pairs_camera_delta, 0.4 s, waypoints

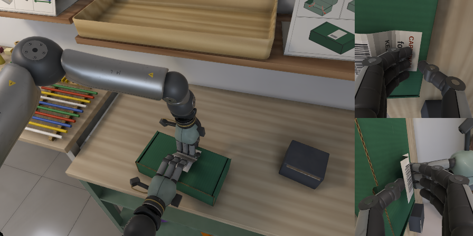R -1 149 738, 38 -53 76, 7 -80 -59, 21, tips 0 -22 145, 23 17 146, 0 17 147, -23 16 147. L 55 102 801, 19 63 76, 46 -74 50, 11, tips 0 15 145, 23 -12 146, 0 -14 147, -23 -14 147. Base. Camera 763, -6 -66 -75

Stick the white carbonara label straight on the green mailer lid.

R: position x=-1 y=+4 z=+0 rotation rx=+0.2 ry=+0.2 rz=-0.3 grip=+1 thumb thumb_x=+0 thumb_y=-1 thumb_z=+0 index index_x=+0 index_y=+0 index_z=+0 middle middle_x=+0 middle_y=+1 middle_z=+0 ring ring_x=+0 ring_y=-1 ring_z=+0 | L: position x=-1 y=+5 z=+5 rotation rx=-0.5 ry=+0.3 rz=-0.2 grip=+1 thumb thumb_x=+0 thumb_y=+1 thumb_z=+0 index index_x=+0 index_y=-20 index_z=+6 middle middle_x=+0 middle_y=+0 middle_z=+0 ring ring_x=+0 ring_y=+0 ring_z=+0 | base forward=+0 left=+0 turn_left=+0.0
